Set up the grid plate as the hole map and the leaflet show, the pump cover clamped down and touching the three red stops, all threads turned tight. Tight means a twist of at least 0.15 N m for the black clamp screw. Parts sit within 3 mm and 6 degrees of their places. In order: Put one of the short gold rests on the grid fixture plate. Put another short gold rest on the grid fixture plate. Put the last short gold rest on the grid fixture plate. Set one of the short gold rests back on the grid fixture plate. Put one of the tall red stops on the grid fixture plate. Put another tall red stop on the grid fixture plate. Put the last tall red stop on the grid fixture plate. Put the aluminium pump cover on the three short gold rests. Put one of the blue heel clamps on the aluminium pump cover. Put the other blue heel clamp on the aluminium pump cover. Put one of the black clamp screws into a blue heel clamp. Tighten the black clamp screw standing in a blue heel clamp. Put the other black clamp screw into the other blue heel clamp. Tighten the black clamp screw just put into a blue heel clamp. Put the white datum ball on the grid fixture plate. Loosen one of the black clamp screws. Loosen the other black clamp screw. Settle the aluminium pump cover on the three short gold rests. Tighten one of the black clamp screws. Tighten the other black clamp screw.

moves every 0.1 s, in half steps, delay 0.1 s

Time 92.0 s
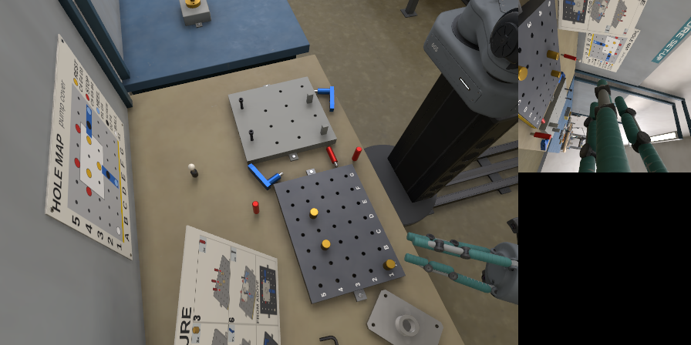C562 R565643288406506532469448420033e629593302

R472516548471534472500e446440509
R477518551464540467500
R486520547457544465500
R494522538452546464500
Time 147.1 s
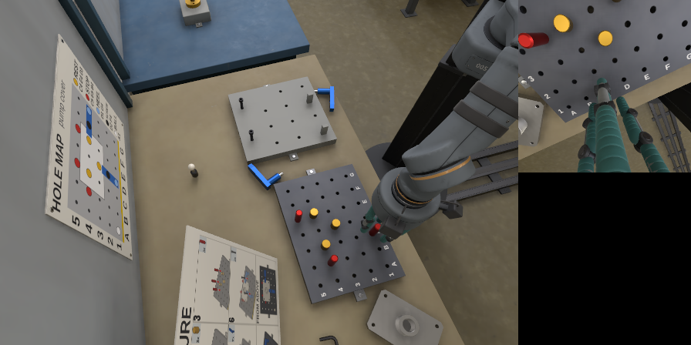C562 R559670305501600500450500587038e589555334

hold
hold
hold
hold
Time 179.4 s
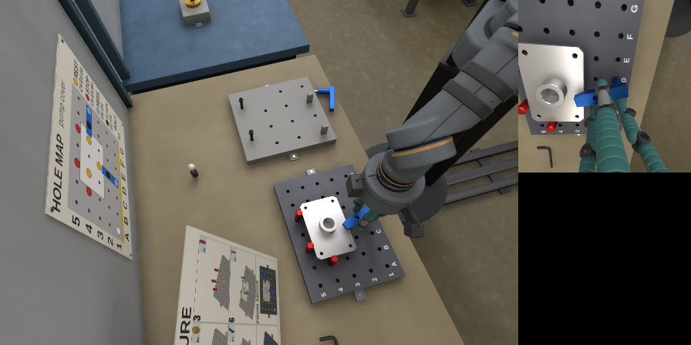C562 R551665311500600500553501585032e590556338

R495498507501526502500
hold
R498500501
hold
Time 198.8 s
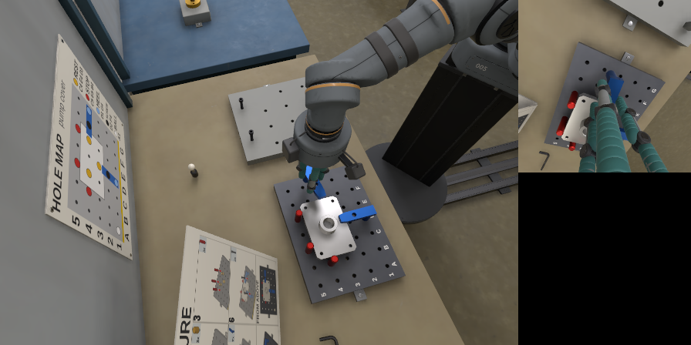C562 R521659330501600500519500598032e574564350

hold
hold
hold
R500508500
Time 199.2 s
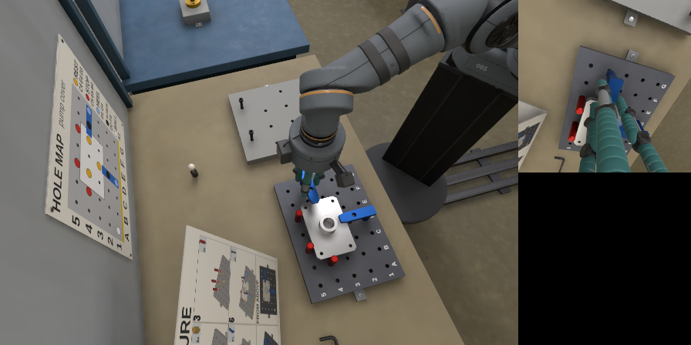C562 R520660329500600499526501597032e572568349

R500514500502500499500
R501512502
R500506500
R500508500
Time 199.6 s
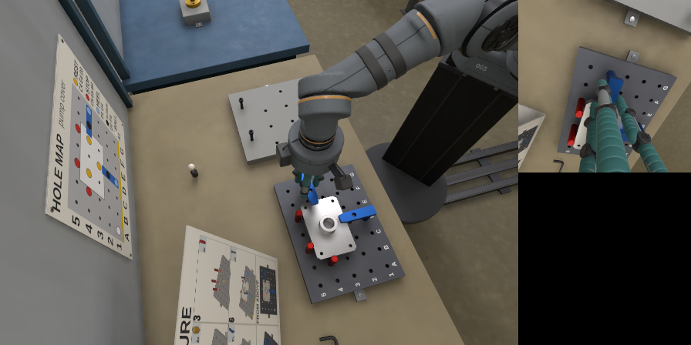C562 R520662329500600500526500597032e571569349

R500510500
R500512500
R500512500
R500512500
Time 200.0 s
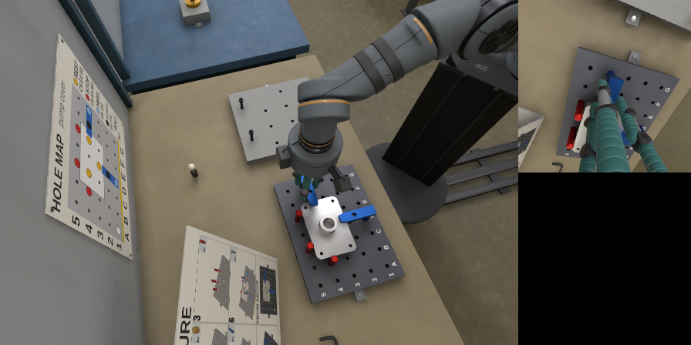C562 R520665329501600500526500597032e571570349

R500512500
hold
hold
R501502502500500500512
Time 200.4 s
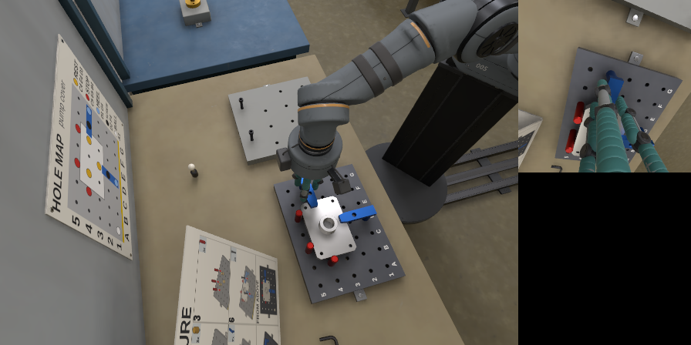C562 R520666329500600500526500597032e570571348

hold
hold
hold
hold
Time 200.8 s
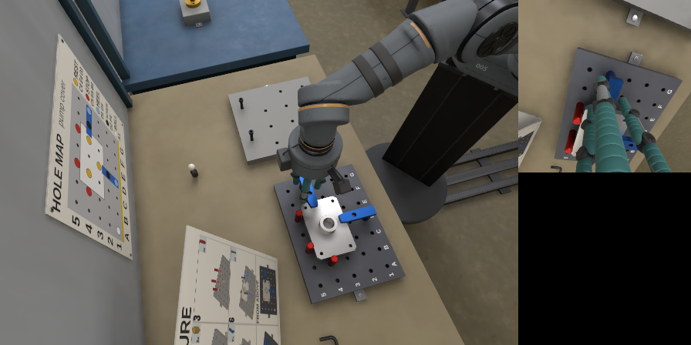C562 R520667329500600500526500597045e571571349

hold
R499486498
R499470498
R500464500
R501468502
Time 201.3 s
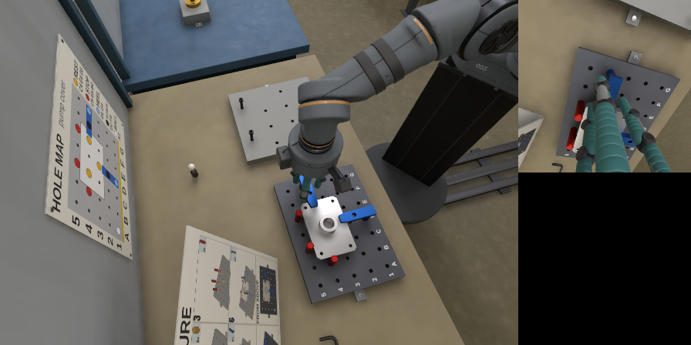C562 R519663329500600500526500597045e571569349

R500482500
hold
R500500500
hold
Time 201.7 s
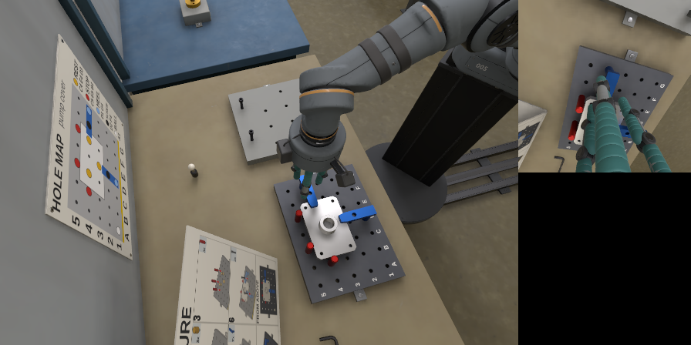C562 R520659329500600500526500597045e571567349

R498500504500498500487
R486500518500484500500
R470498539500466500500
R451494561500442500500
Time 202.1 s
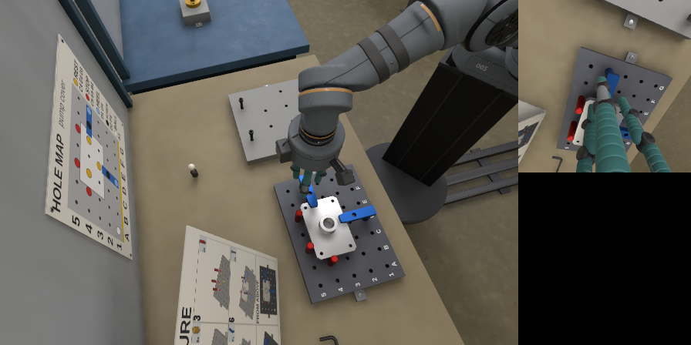C562 R519659331500600500521500598041e571567350

R441488577500422500500
R436486586500412500500
R434486588500406500500
R433488586500404500500
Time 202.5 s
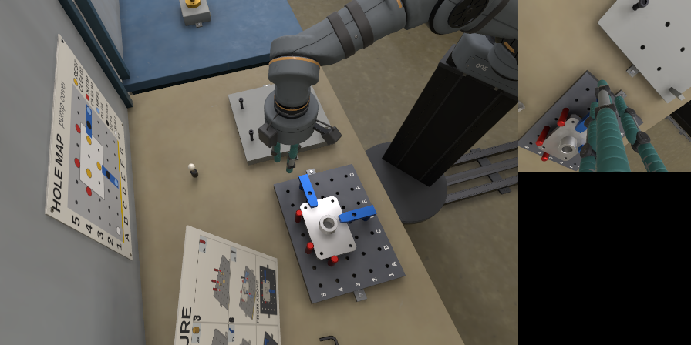C562 R507657346500600501469499595032e561566360

R433490586500406500500
R434498585498410501500
R439508578498420501500
R456522557500442500500
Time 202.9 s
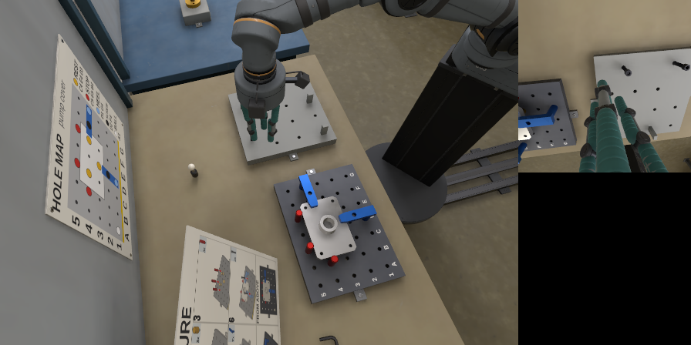C562 R492655365500600501415500553032e549569375

R475530533501466502500
R489522511500486503500
hold
hold
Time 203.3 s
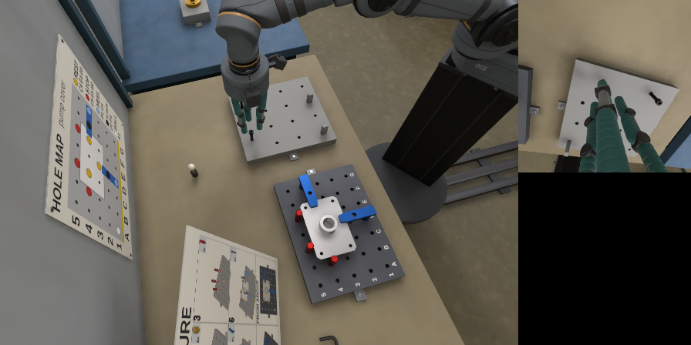C562 R486660373500600500403500526032e543575382

R500500500500500500500
hold
R499500498
hold
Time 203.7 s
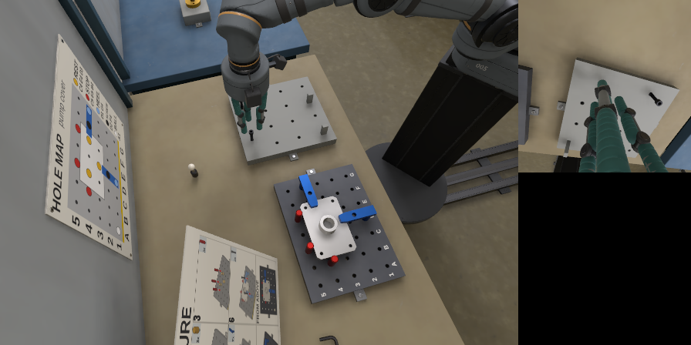C562 R486660373500600500403500526032e543575382

hold
R500520500502500499500
R500538500
R498540501e495528494
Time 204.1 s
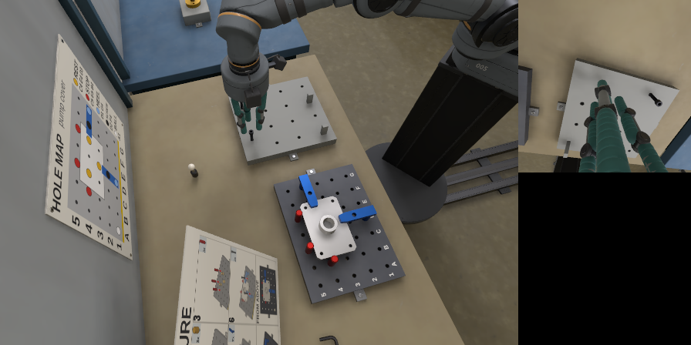C562 R486661373500600501403500526032e543576381

R498526501
R500512500
hold
hold
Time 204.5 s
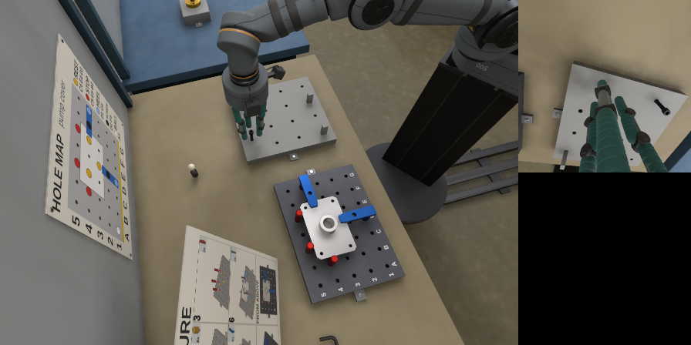C562 R486667373500600501403500526032e542580381

hold
R500500500500500500468
hold
hold
hold
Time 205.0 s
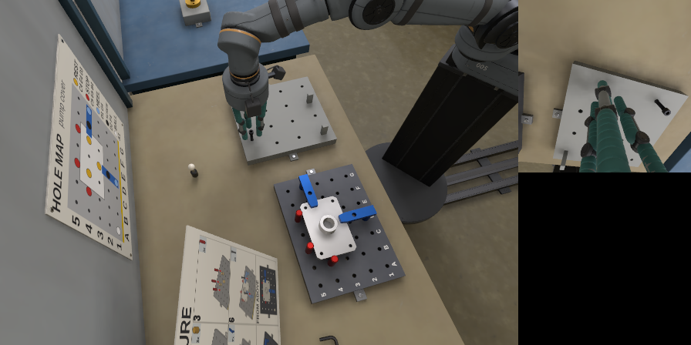C562 R486667373500600501403500525027e542580381

hold
hold
hold
hold
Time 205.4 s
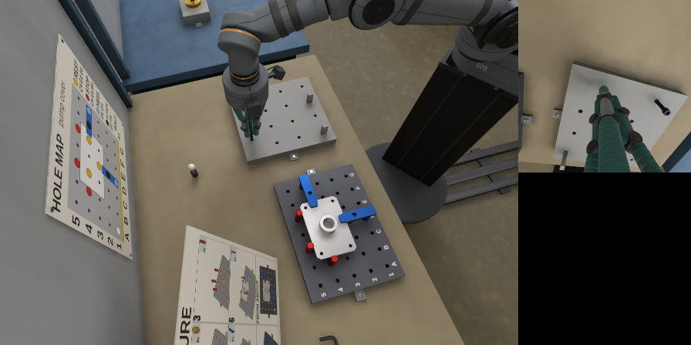C562 R486668373500600501403500525012e542580381

hold
hold
R500480500
R502460499
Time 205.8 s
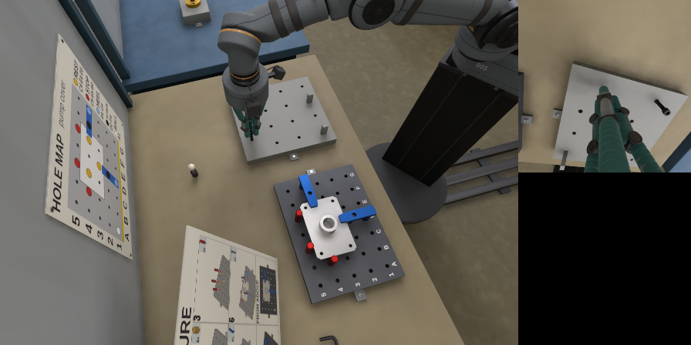C562 R486668373500600501403500525011e542580381

R502446499500494500500
R505442493502484499500
R519434475502464499500
R535430454500444497500
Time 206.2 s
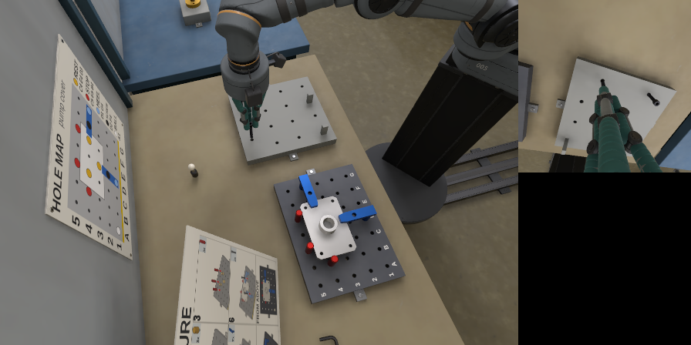C562 R486657373500600501402500520011e544574381

R552438434500428500500
R562452423500422500500
R566466415502418499500
R567478411500416497500
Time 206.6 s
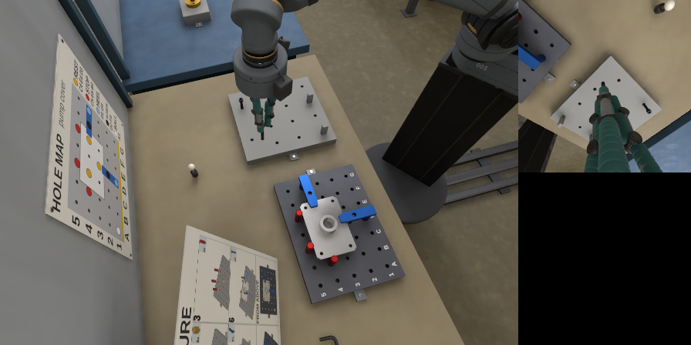C562 R496644360499600501404499471011e553560374

R567488411500418497500
R569492413500420497500
R569498413500424500500
R564508416500432500500
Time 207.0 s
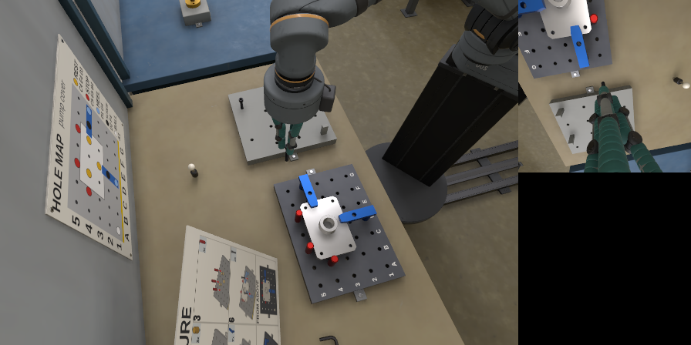C562 R510641341500600501439500421011e563552364

R549516436500452500500
R532520457499472498500
R515512480499488498500
R505504496
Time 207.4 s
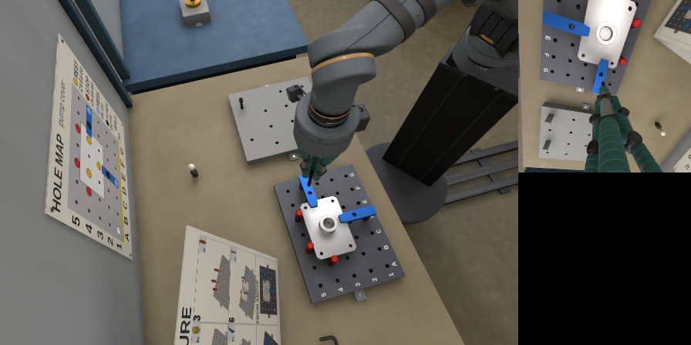C562 R521643327499600501473500404011e569551356

hold
hold
R500510500501500502500
R499522498
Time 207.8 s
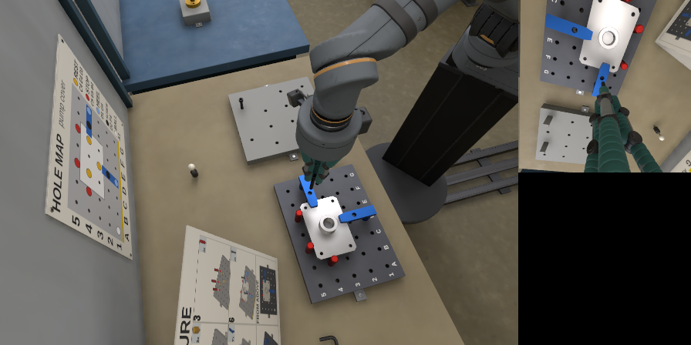C562 R522644326500600500474500403011e569551356

R500524497
R500520500
R501516502
R500512500
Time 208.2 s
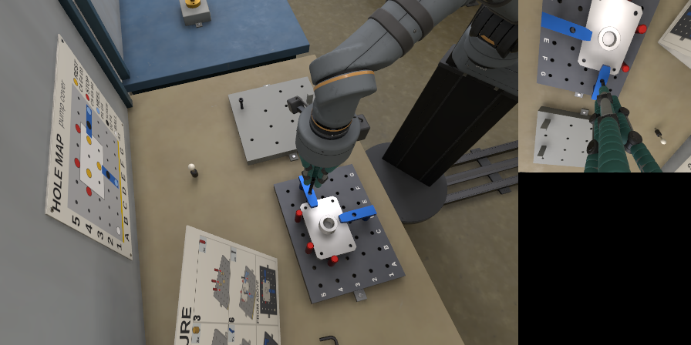C562 R522648326499600501474501403011e568552355

R500510500
R500510500
R500512500
R500514500
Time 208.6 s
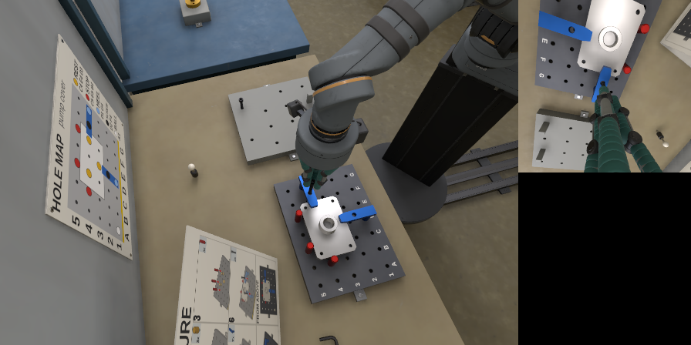C562 R522651326499600501474501403011e568553355

R500510500
hold
hold
R498514501
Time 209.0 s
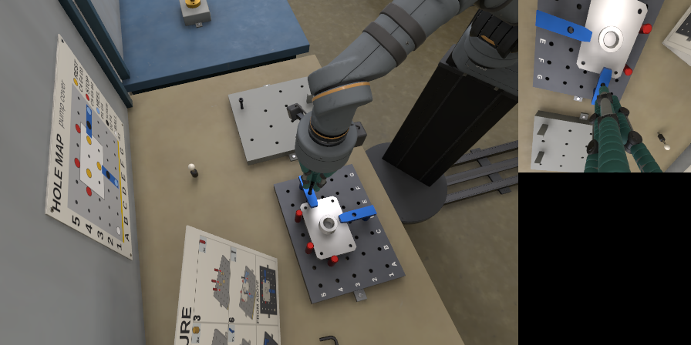C562 R522653326499600501474501403011e567554354

R498528501
R500534500
R500532500
R500526500
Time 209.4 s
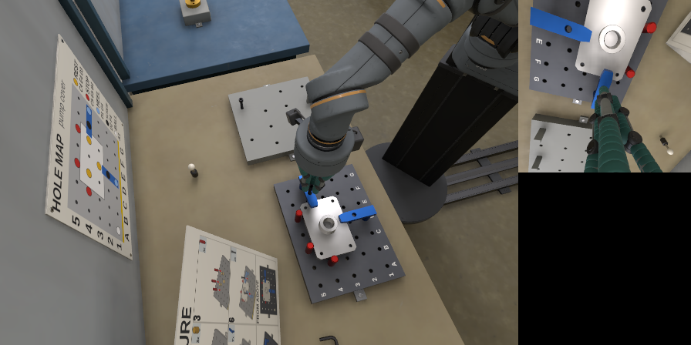C562 R522658326499600501474501403011e566556353

R500518500
R500512500
R500508500
R500506500
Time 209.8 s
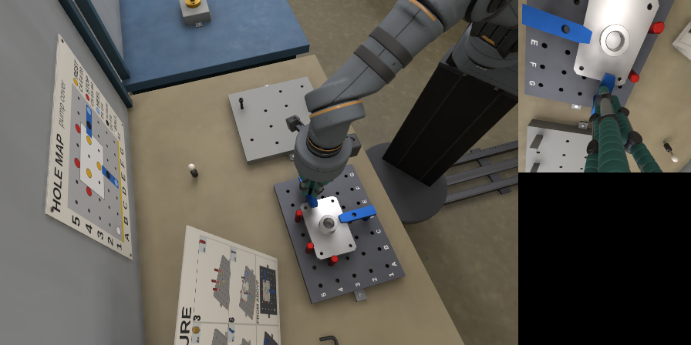C562 R522662326499600501474501403011e565558353

hold
hold
R500502500500548500500
R500502500500596500500
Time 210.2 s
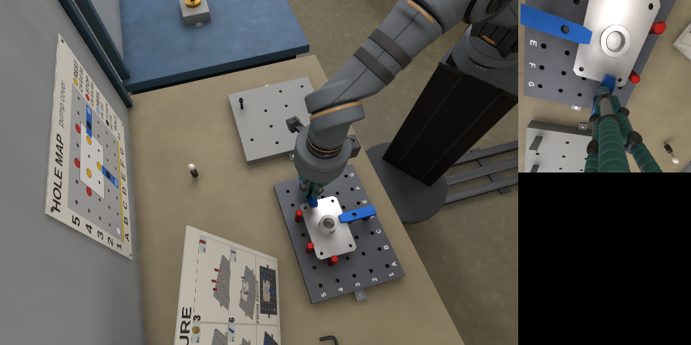C562 R522663326499600501474501403011e565558352

R500502500500616500500
R500502500500618500500e507512487
R500502500500616500500
R500502500500616500500
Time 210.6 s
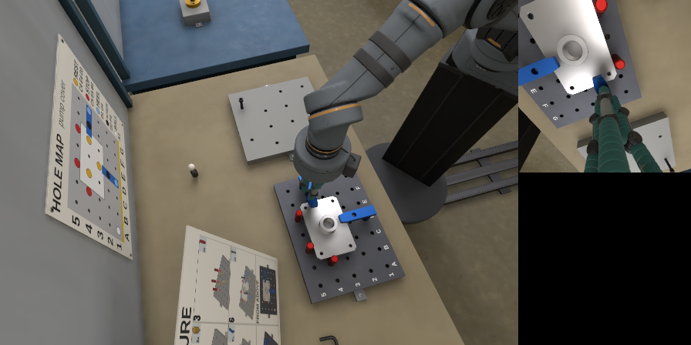C562 R522663326500600501413501450011e566559351

R500502500499616498500
R500502500499616498500
R500502500500616500500
R500502500500616500500
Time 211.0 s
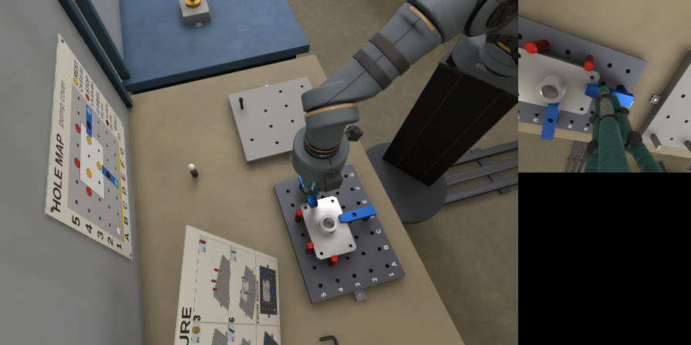C562 R522663326501600501406501534011e567561350

R500502500499618498500
R500502500499618498500
R500502500500616500500
R500502500500616500500
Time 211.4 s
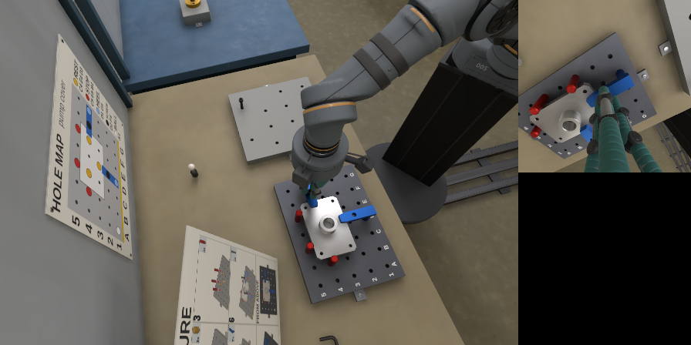C562 R522663326502600499466501594011e568562349

R500502500499616498500
R500502500500616500500e513514494
R500502500500616500500
R500502500500618500500
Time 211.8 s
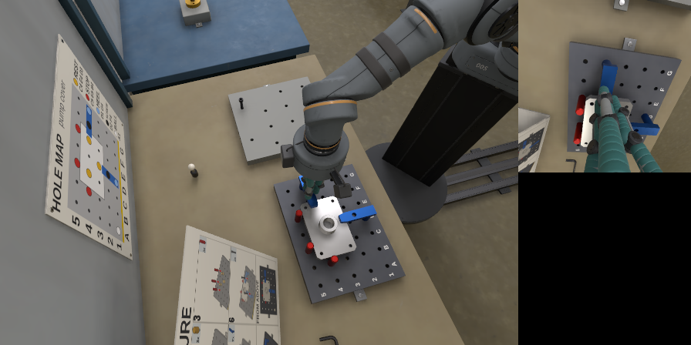C562 R522663326501600498550501587011e570564349

R498502501500618500500
R498502501500616500500
R498502501500616500500
R498502501500616500500
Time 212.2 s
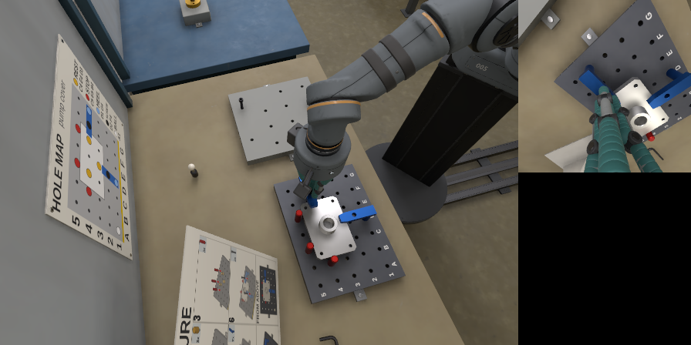C562 R522663326499600498598501517011e572566348

R498502501500616500500
R498502501500616500500
R498502501500616500500
R498502501499610498500
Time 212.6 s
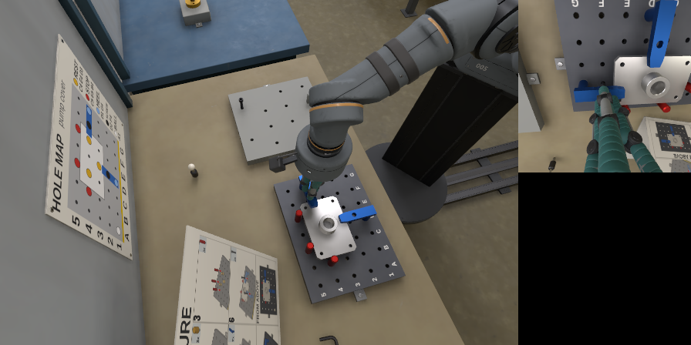C562 R522663326498600500577501436011e574569347

R498502501500570500500
hold
hold
hold
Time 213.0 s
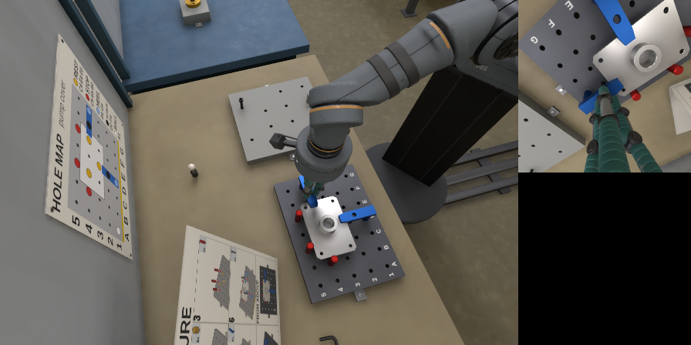C562 R522663326498600500534501406011e575570346

R498502501500500500513
R498500501500492500500
R498498501500450500500
R498498501500406500500e498492504
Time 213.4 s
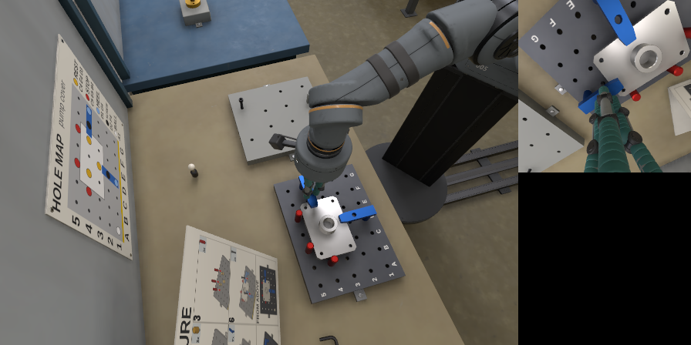C562 R522663326499600500540501408011e575570346

R498498501500384500500
R500498500501380502500
R500500497500382500500
R500500497500382500500
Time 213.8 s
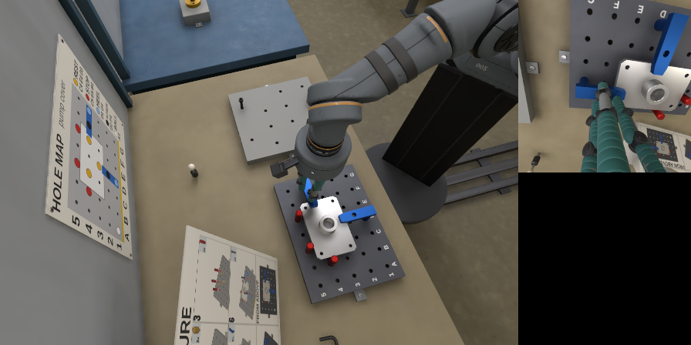C562 R522663326499600499595501469024e574568347

R500500500500382500500
R500498500500382500500
R500498500500382500500
R500500500500382500500
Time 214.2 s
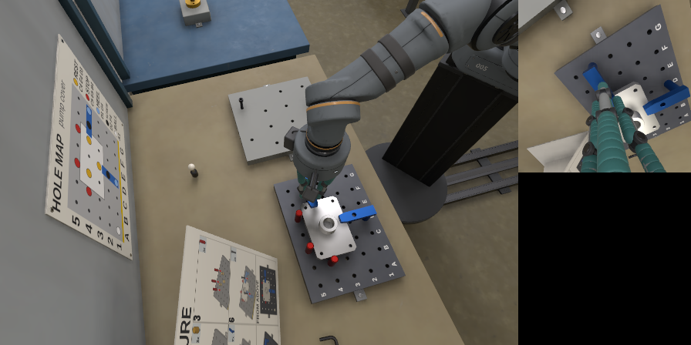C562 R522663326500600499584501554024e572565348

R500500500500382500500
R500500500500380500500
R500500500500380500500
R500500500500382500500
